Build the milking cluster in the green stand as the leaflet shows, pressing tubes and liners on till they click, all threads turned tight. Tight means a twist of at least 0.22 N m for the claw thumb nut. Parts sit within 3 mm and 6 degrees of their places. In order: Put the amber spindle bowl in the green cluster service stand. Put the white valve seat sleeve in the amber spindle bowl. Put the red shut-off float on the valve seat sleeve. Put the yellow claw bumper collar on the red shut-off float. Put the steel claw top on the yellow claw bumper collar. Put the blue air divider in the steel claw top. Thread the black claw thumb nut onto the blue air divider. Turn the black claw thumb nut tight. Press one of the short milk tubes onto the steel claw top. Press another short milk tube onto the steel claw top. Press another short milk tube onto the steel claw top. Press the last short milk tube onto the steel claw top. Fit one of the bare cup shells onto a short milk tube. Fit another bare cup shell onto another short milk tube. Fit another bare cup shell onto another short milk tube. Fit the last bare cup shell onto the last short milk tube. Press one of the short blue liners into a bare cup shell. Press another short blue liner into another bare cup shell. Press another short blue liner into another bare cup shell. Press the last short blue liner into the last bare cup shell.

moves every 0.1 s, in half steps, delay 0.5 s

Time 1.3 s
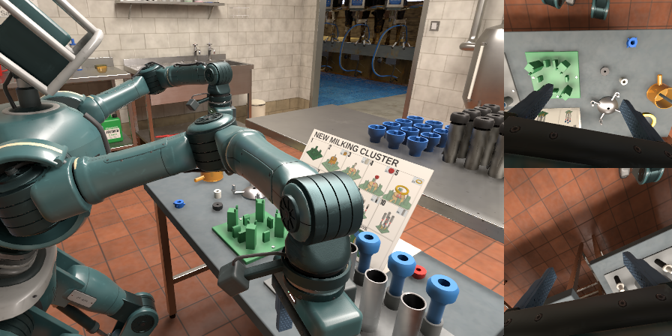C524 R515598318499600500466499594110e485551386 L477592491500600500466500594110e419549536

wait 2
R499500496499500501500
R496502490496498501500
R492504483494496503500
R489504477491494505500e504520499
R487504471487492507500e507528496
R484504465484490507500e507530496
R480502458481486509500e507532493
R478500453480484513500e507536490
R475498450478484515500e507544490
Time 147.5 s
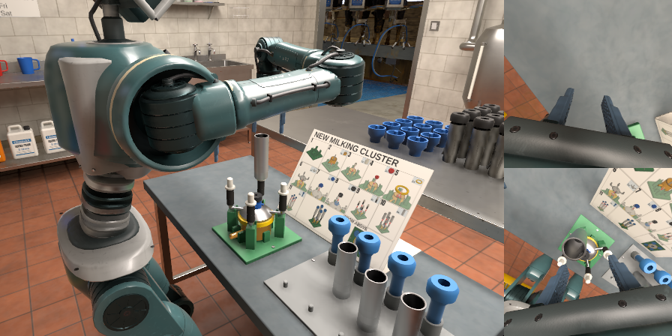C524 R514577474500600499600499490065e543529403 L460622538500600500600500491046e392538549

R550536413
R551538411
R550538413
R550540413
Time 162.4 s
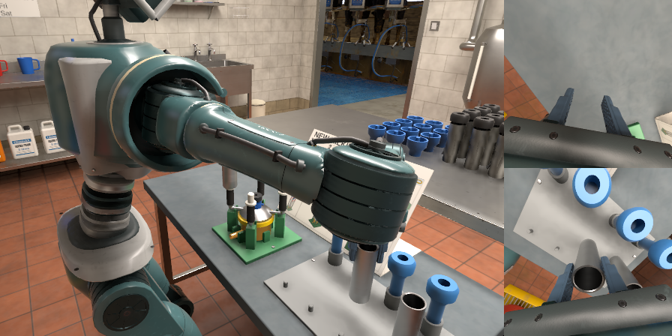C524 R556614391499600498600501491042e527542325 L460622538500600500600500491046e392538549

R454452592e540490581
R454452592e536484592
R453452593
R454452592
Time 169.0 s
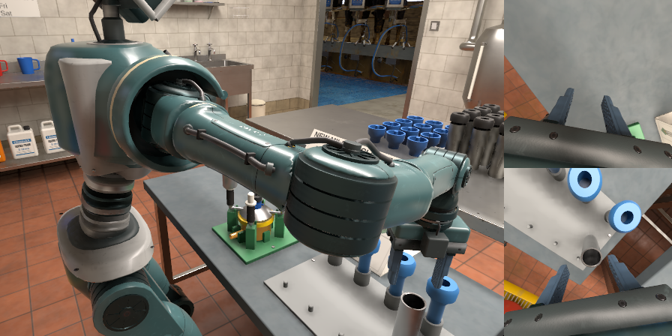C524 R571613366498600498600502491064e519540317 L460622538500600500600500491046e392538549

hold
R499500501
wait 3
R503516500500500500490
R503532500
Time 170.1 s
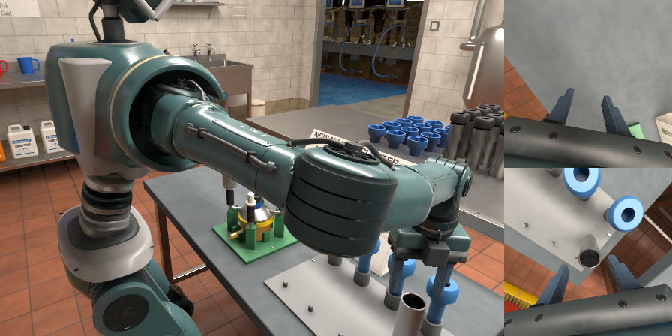C524 R572614366499600498600501491063e519540317 L460622538500600500600500491046e392538549

R500524500
R500514500500500500460e507498504
R500506500500500500460e506494503
R501502501500500500460
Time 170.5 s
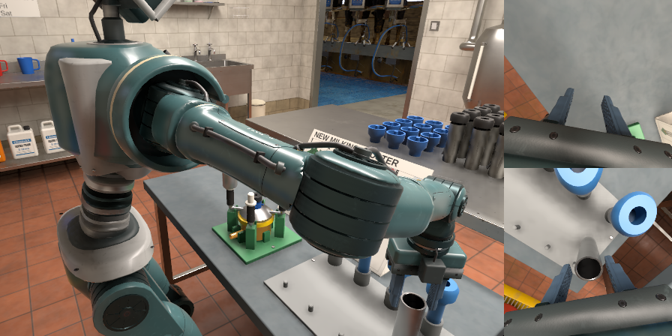C524 R572624366498600498600502491054e521541319 L460622538500600500600500491046e392538549

R500502500500500500460
R500502500500500500490
R500502500500500500490
R499498501500500500490
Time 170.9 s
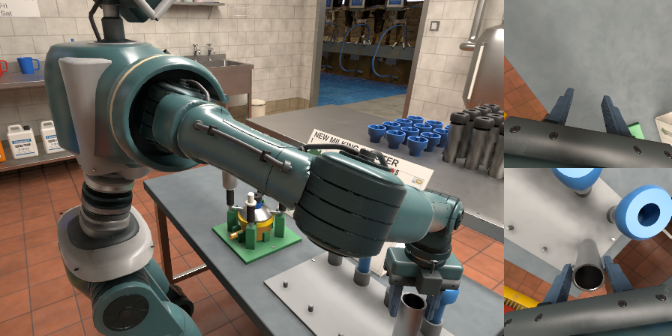C524 R572628366498600498600501491043e523542320 L460622538500600500600500491046e392538549

R496478504
R490454510
R473434530
R454428551
R443434565
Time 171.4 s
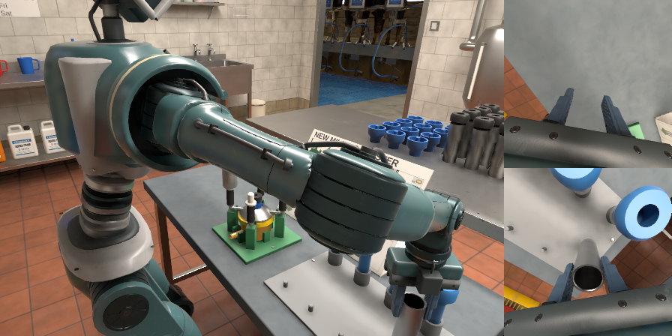C524 R572628366498600498600501491043e523542320 L460622538500600500600500491046e392538549

R437442570
R434450573
R434454573
R432458574
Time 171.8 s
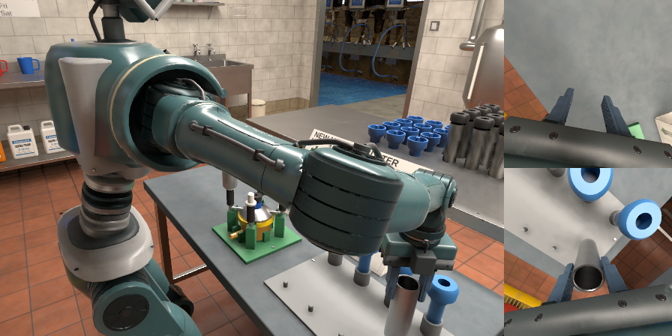C524 R567617371499600498600501491043e521540318 L460622538500600500600500491046e392538549

R432460577
R431460575
R431460575e545496551
R431460575e549488561
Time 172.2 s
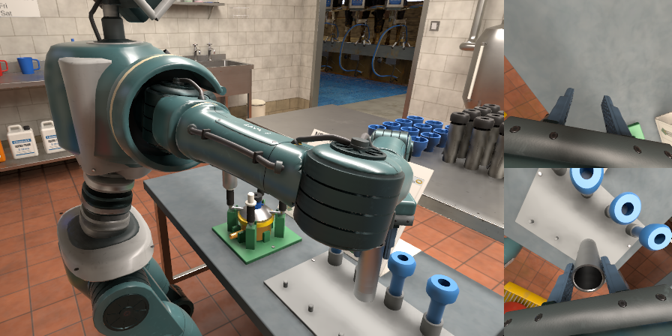C524 R555607384499600498600501491043e522539319 L460622538500600500600500491046e392538549

R431460575
R432460574
R432460574
R431462575
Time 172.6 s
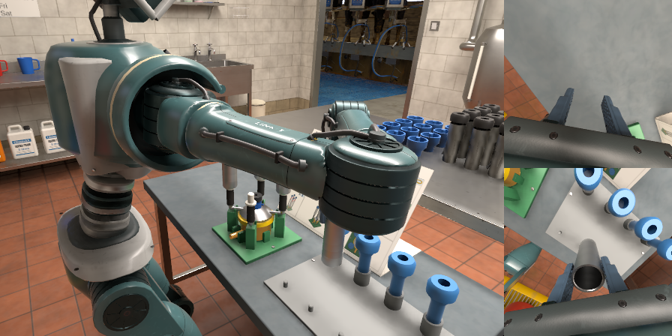C524 R539597402500600498600500491043e531540329 L460622538500600500600500491046e392538549

R431462575
R432464577
R432464577e517474618
R431468575e507470616
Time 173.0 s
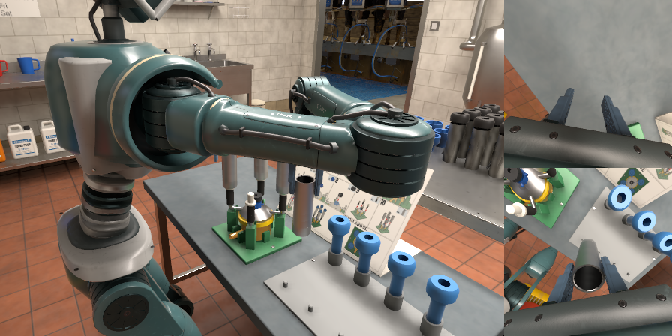C524 R525589418500600498600500490043e542537346 L460622538499600500600500491046e392538549

R434476573e496472613
R447490558
R465502538
R484506518
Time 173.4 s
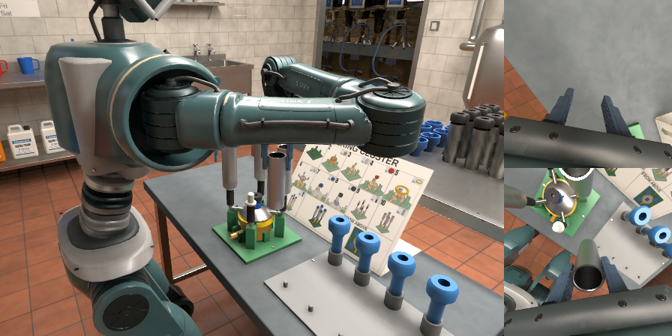C524 R511581434501600498600499490043e548533370 L460622538500600500600500491046e392538549

hold
hold
hold
hold
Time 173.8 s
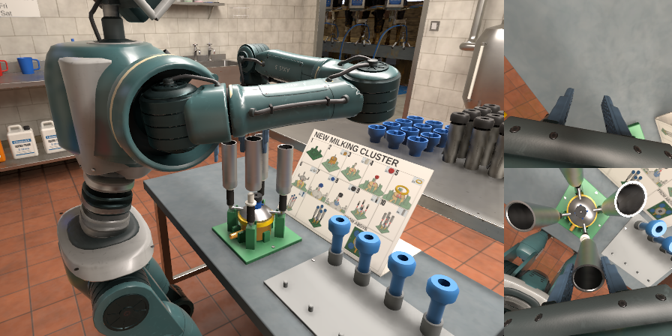C524 R500579447501600498600499490043e547530389 L460622538500600500600500491046e392538549

R501508499
R503518500
R503522500
R503520500
R500518500
R499518499
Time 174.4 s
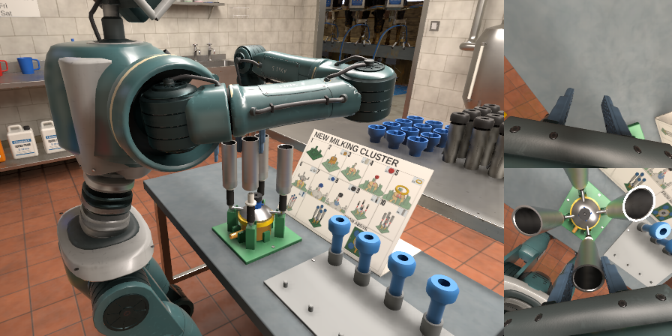C524 R500579447501600498600499490043e547530390 L460622538500600500600500491046e392538549

R500516500
R500516500
R500518500
R500516500
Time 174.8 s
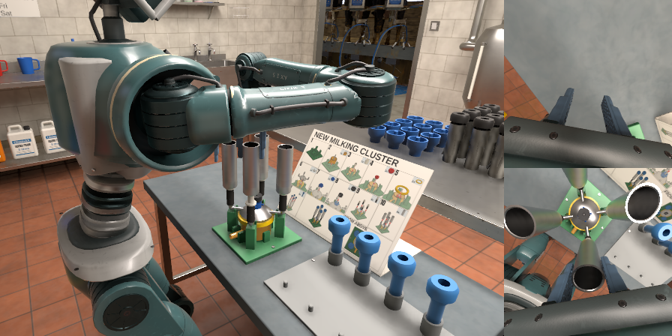C524 R500584447501600498600499490043e547533390 L460622538500600500600500491046e392538549

R500508500
hold
hold
R500500500500500500512
